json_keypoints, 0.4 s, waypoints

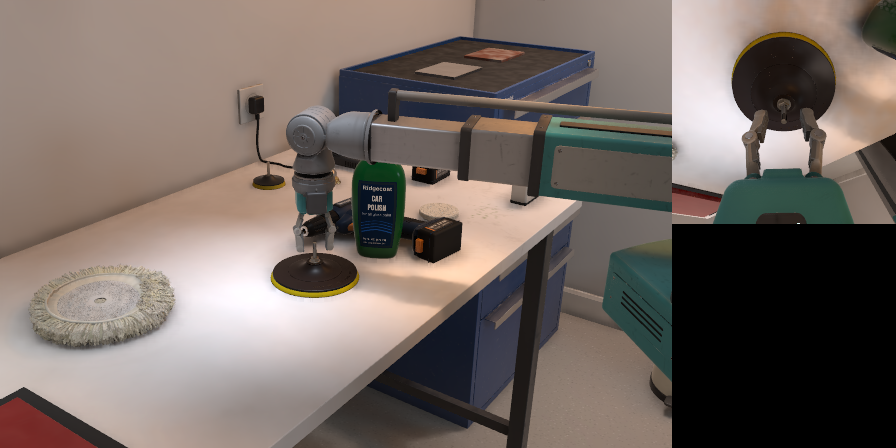R 377 594 861, 0 0 -100, 0 -100 0, 36. Camera -761 726 1388, 91 -13 -39, -14 -99 0
{"arm": {"points": [377.5, 594.8, 980.5, 377.3, 622.2, 860.4, 377.3, 566.2, 860.7]}}

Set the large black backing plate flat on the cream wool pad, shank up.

{"arm": {"points": [377.5, 594.8, 971.2, 377.3, 622.3, 851.1, 377.3, 566.3, 851.4]}}
